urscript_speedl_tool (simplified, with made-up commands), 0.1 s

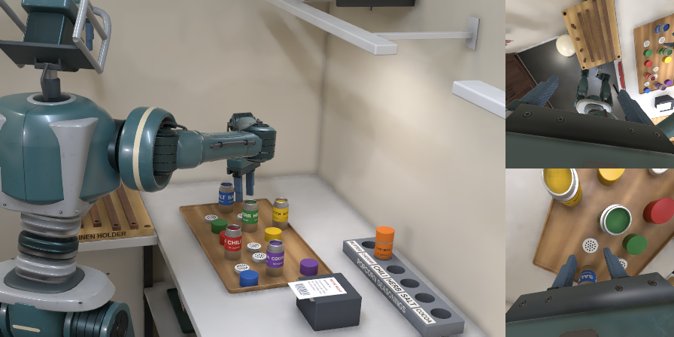R 10 848 2073, 6 100 -5, -50 -2 -87, 50. L -460 416 1991, 0 100 0, 97 0 -23, 110. Base. Camera 933, 1 35 94, 100 -4 0

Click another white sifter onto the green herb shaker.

right: speedl(in_tool([-0.004, 0.001, 0.019, 0.00, 0.00, 0.03]), a=5)
right: rq_move(138)
left: speedl(in_tool([0.000, 0.000, 0.000, 0.00, 0.00, 0.00]), a=5)
left: rq_move(0)
set_base([0.000, 0.000, 0.00])
